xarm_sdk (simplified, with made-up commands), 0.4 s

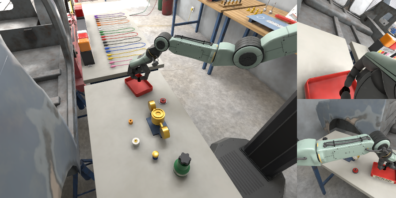R 641 -549 58, 0 0 -100, 76 -65 -1, 5, tips 22 37 129, 25 69 132, 8 54 76, -14 51 67. Camera 879 115 642, -28 -63 -73, -91 41 0
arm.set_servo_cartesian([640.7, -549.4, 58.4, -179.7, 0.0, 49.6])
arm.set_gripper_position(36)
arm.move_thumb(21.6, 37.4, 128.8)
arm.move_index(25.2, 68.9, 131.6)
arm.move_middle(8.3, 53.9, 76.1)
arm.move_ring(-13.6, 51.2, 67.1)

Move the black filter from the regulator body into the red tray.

arm.set_servo_cartesian([642.7, -550.2, 45.6, -180.0, 0.2, 49.6])
arm.set_gripper_position(0)
arm.move_thumb(22.5, 45.9, 124.2)
arm.move_index(26.6, 59.7, 125.9)
arm.move_middle(8.3, 53.6, 76.3)
arm.move_ring(-13.6, 51.3, 67.1)
